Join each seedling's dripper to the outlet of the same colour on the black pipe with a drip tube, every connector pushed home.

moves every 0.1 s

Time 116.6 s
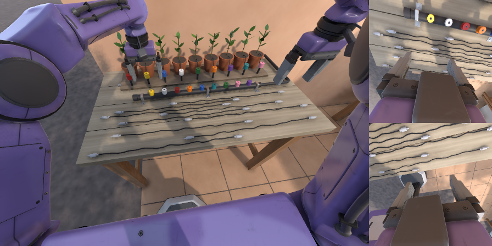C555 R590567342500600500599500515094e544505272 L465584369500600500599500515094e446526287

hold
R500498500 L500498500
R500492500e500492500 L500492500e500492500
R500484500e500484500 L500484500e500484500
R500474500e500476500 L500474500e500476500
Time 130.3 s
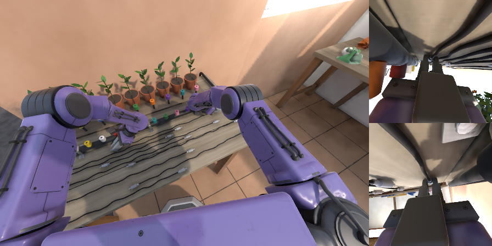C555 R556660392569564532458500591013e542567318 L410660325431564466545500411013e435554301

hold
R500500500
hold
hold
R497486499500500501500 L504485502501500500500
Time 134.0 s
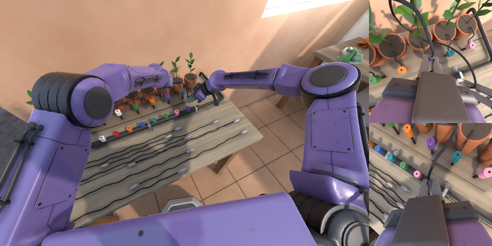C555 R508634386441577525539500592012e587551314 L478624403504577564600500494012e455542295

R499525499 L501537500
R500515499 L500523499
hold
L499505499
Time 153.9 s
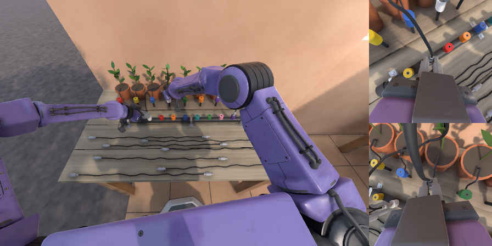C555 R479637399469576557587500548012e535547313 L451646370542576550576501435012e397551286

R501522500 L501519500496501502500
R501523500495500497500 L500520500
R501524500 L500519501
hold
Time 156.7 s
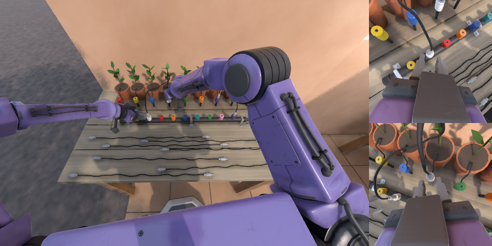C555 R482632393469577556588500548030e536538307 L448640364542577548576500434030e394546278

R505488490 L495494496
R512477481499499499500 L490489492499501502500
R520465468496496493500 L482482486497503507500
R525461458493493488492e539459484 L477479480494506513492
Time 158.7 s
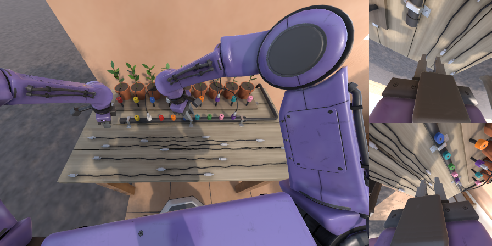C555 R510622348537592507534479592022e545523300 L408632343465594505529516406022e413525278

R513528487488488480500e475526512 L472513494490509521500
R513530488488488480500e476531514 L472516494490509521500
R512533490488488480500e480537518 L472518496491509521500
R512535491488488480500e485544521 L473520496491510521500
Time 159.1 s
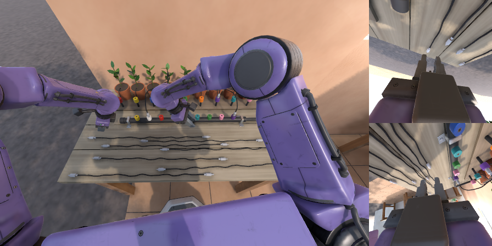C555 R514632344556583501518486597022e537532304 L399637342445583500516511402022e421528285

R512537493488488480500e487548521 L474523497491510521500
R513539495489488481500e488552520 L476525498491509520500
R512538496490489482500e489552516 L478526499492508519500
R511536498491491485500e494550514 L482526499493507516500
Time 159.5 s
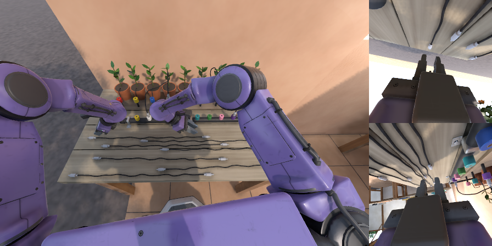C555 R518644342572569500504496600022e533548310 L391645341428570499505503400022e429536293

R510532499494494490500e500542512 L485525499495505511500
R509527499e503530509 L488523499
R507519499e502517505 L493517500
R504510499500499499500e501508502
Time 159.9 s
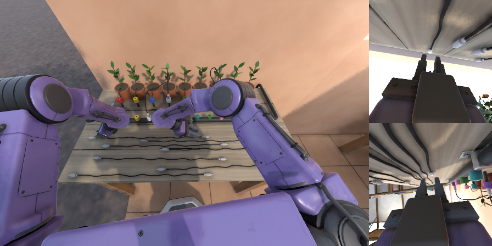C555 R521652342577564500500500600022e533559314 L388652341423564499501500400022e432545297

Re500502500
hold
hold
R509502501 L489502500
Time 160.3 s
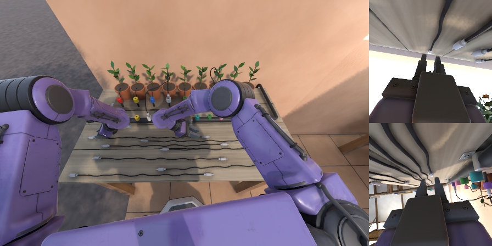C555 R521652342577564501499500600022e533560314 L388652341423564499501500400022e432546297

R519504503 L479504500500499500500
R528506504 L469507500
R530508504e523497508 L467508500
R527511503e521502508 L471512500500499500500
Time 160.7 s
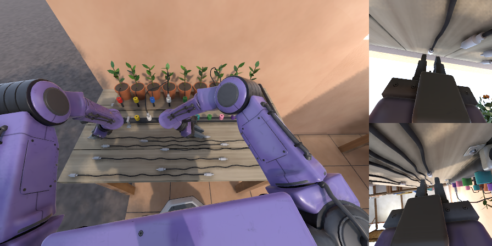C555 R529654343577564501499500600022e537559315 L379655341423564498502500400022e428548298

R523514502e517504506 L477513500
R515512502 L486512500
R508509502 L491508500
R504506502 L496507499
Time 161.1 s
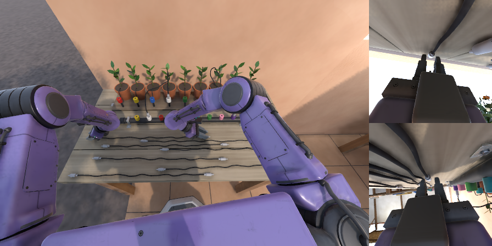C555 R534658344577564501499500600022e541560317 L374658341423564498503500400022e425552298

R501506501 L498506499
R501506500 L500506500
R500506500 L501505500
L501504500
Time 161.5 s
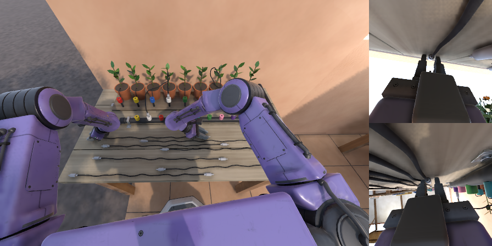C555 R534660344577564501499500600022e541562317 L373660341423564498503500400022e425553298

hold
hold
R500500500500500501478 L500500500500500500478
hold
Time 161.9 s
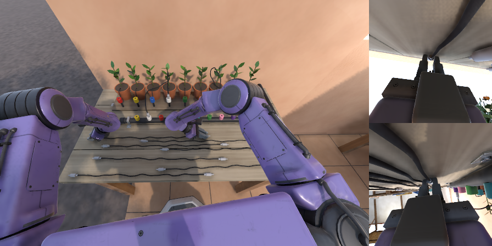C555 R534660344577564501499500600013e541562317 L374660341423564498503500400017e425554299

hold
hold
hold
hold
R496487500 L503486501e496487495
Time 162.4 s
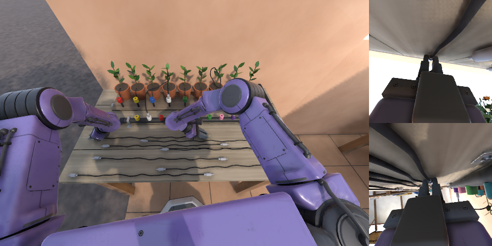C555 R534660344576565501499500600012e541562317 L374660341423564498503500400012e425554299

R490472501501501502500 L507470502501499498500
R481457503503502506500 L512452505504497494500
R474450504504504511500e512461494 L516441507506495489500
R466448507505505516500 L521436511508492485500
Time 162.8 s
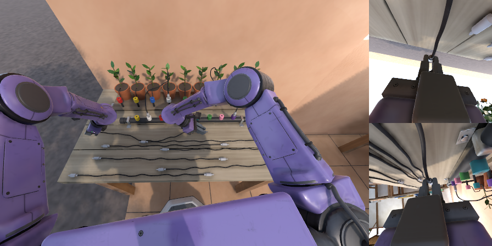C555 R528648345572570501502497600012e542553316 L377646343428569499506504400012e423543295

R460449509505506518500 L523434514508491482500
R453452512506507520500 L527436519509491481500e479460466
R448455513506507521500 L528437522510490480500e479468468
R445458514507507522500 L529440524510490479500e481477472
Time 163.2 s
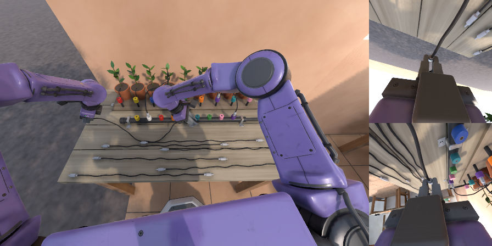C555 R513633349555584501510492599012e545543313 L385626348444583500518512402012e417529284

R444461514507507522500 L530443526511490479500e484484477
R444465515507507522500 L530447528510490479500
R443469515507507522500 L531452529511490479500
R443472515507507522500 L530457531511490479500
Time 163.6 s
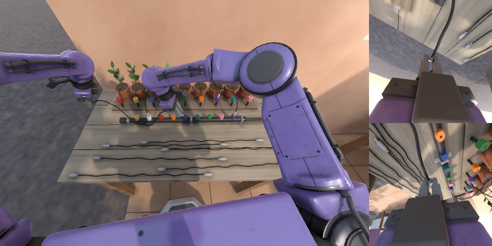C555 R498622353537593504519489598012e545540312 L394611356461592504530517406012e413525278

R443475515507507523500e495500499 L530461531511490479500
R445478514507507523500e496502500 L529466532511490479500
R446482514507507523500e495504501 L529470532511490478500
R448486514508507522500e494504500 L529475532511490478500
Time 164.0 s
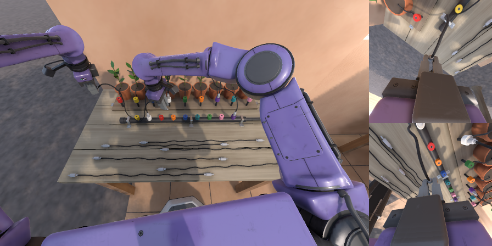C555 R478614358511599510531487594012e543540311 L404598367485598514546519413012e411526278

R448489514508507522500 L528479532511490478500
R450492513508507523500 L526484532511490479500
R451495513507507523500 L526489531511490479500
R454498512507507523500 L525494531511490479500
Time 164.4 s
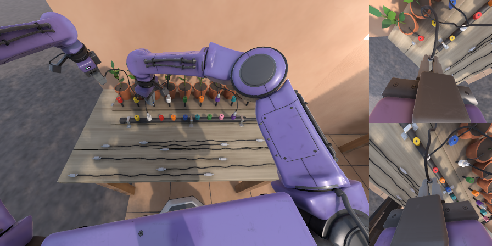C555 R464612361491598517540488591012e540541311 L412594376503597523558517420012e410529280

R456502512507507523500 L525500530511490479500
R458506511508507523500 L523506529511490479500
R460511510508507523500e499509504 L521511528511490479500
R463516509508507522500 L520519526511490479500
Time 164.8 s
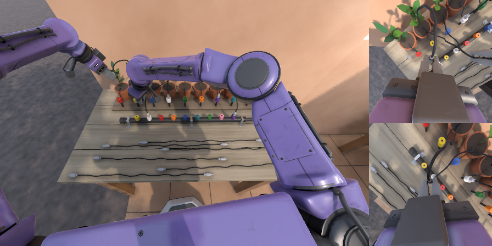C555 R449613365467590527550493586012e539543311 L420595387523590537571510430012e408534283

R466520508507507522500 L519526525511490479500
R470527507507506521500 L518536523511490481500
R473534506506505518500 L516546520509491483500
R478541504504503513500 L513556516507494488500
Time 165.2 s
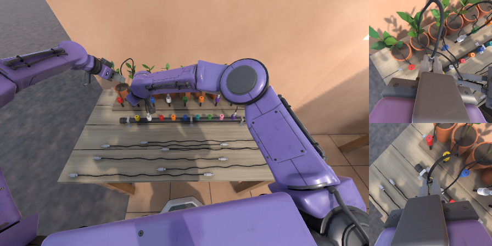C555 R440620368452580535556498583012e536547312 L425604393535580548578503438012e404542285

R482545503 L511562512
R488544502 L508561508
R493540501 L505555504
R497532500 L503545502
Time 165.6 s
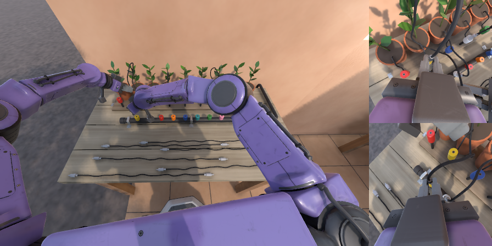C555 R435635368447577537558500582012e531556312 L428625396539576552580500440012e403553289

R500524499 L502534500
R500515499 L501521499
hold
L500504499
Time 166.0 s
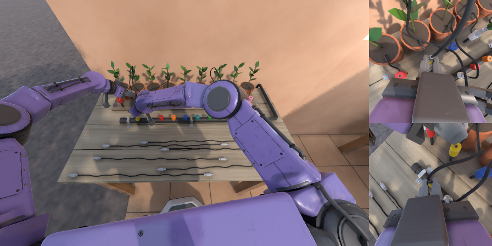C555 R435640369447576537557500582012e529559312 L428632397539576552580500440012e404558291

hold
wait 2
R500505499 L500504500
R501509499e500506501 L500508500499500500500
R501510499e499508502 L501510500
